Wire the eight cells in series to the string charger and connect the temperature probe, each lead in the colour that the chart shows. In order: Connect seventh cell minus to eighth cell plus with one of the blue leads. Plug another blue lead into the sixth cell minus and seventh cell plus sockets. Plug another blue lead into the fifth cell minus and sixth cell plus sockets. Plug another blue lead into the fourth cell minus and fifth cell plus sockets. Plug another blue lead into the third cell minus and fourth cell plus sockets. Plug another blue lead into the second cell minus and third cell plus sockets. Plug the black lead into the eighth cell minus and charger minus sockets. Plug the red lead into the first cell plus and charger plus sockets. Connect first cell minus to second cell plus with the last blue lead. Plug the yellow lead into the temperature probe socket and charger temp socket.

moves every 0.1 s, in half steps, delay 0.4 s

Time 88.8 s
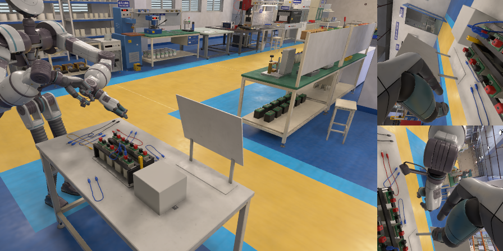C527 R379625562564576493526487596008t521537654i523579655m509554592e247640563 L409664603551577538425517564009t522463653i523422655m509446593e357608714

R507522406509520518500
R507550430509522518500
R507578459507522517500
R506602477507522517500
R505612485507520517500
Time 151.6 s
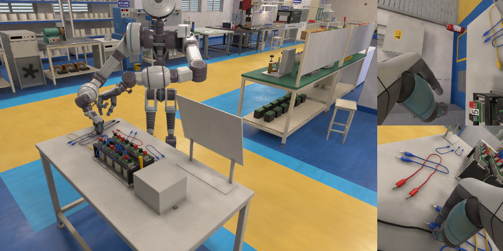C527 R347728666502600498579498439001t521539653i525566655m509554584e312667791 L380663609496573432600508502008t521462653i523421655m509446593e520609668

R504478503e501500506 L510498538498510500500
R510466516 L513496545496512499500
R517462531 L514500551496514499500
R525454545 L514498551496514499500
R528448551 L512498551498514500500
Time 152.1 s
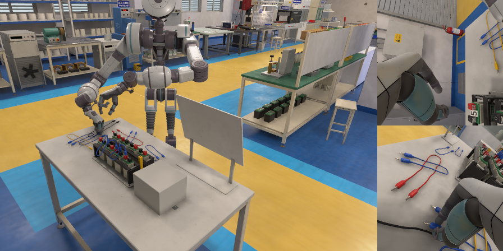C527 R347727666502600498579497439001t521539653i525566655m509555580e312667791 L381663612493572431600508498017t521468653i523416655m509446593e522609669

R524440551 L514500549498514500500
R517430541 L515498547496514499500
R511422534502496500500e481474519 L513498547496514497500
R510418528502494500500 L513498547498514498500
R507412517502490498500 L512498549498514500500
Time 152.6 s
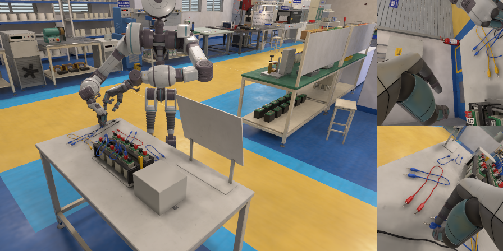C527 R353715676502600497579497439001t520539653i525566655m509555579e310663799 L384662625485570430599507485017t521468653i523416655m509446593e530609671

R509408510502486498500 L514500549498514500500e526488504
R511400496502484500500 L512498549496514499500e524484504
R512394488502486500500 L513496547496514499500e522484504
R513392484502486498500 L515500547498514500500
R513392482502484498500 L514500549498514500500
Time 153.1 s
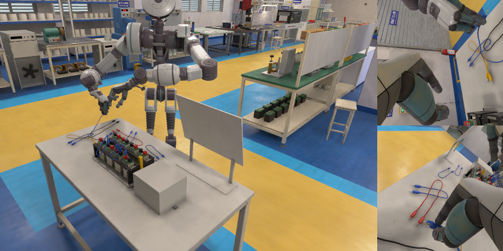C527 R355693683502600498582497443001t520539653i525566655m509555579e305656804 L387661638476568430596505473017t521468653i523416655m509446593e537607672

R511390480500484500500 L512496549496514499500
R513392480500484500500e464452423 L513496547496514497500
R518396477502484498500 L513498547496514497500
R523400469502486498500 L513496547498514500500
R526412466500486498500e465422419 L513500543498512500500
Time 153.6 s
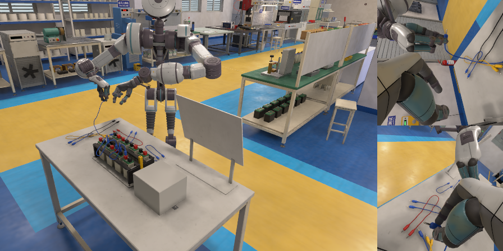C527 R359665680502600498589497455001t520539653i525566655m509555579e294646790 L390660651468565431592504461017t521468653i523416655m509446593e543605674

R526422466500488500500e458396432 L512498538498512500500
R524432467500490500500e461382441 L509498534498510500500
R521442471500492498500e476410449 L506498525498508500500
R521450473501492496500e496462449 L503502519500506498500
R520452475498492498500 L502502514500506498500
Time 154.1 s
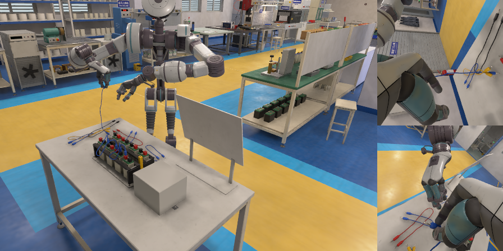C527 R364640673503600499594497467001t520539653i525566655m509555579e284630769 L393659663461563433587501450017t521468653i523416655m509446593e548602675

R521448473498492498500 L497502506500506500500
R521442469500490498500 L493506495
R524436467500490498500 L488508486500502500500
R526432464500490500500 L483510479
R531426461500488500500 L479512470
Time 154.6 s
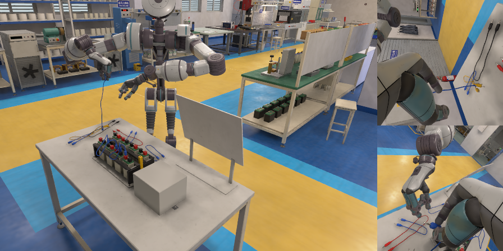C527 R370625666502600499597497475001t520539653i525566655m509555579e280612754 L394659669457563435583500444017t521468653i523416655m509446593e549599676

R528432466500488500500 L480512472
R518452475500492500500 L487508480
R510474487 L493504491
hold
hold
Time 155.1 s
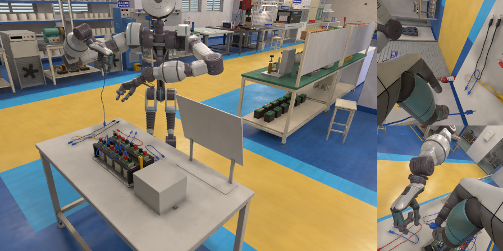C527 R376609658503600500599497483001t520539653i525566655m509555579e289616731 L391661665456562436582500443017t521468653i523416655m509446593e546598674

hold
hold
hold
R500500498 L500500498
R500500498 L500500498
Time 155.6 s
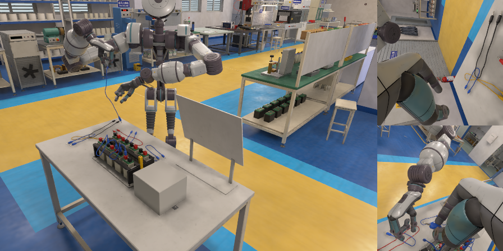C527 R379602655503600500599497487001t520539653i525566655m509555579e293615722 L389662662456562436582500443017t521468653i523416655m509446593e544598673

hold
hold
hold
hold
hold
